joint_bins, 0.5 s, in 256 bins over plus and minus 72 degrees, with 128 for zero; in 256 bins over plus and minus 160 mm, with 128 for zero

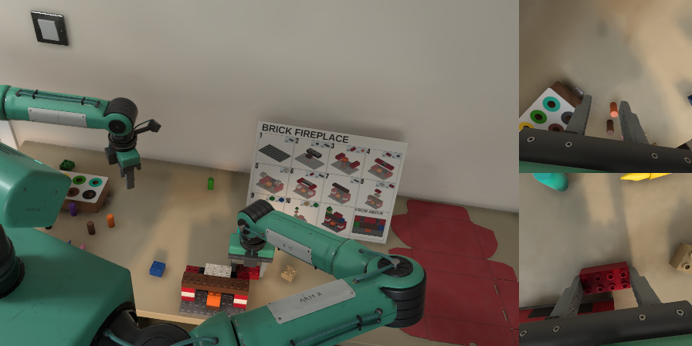R joints 97 49 -117 115 -95 68 -134, 508 -234 18, 0 1 -100, 34 -94 -1, 62. L joints 92 39 -94 106 91 -88 30, 558 156 128, -1 1 -100, -60 -80 -1, 39. Torso joints 565. Base. Camera -157 -418 1012, 70 20 -68, 37 -92 11

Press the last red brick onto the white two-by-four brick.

137 131 135 132 139 139 126 122 128 128 128 128 128 128 128 91 128 128 128 128
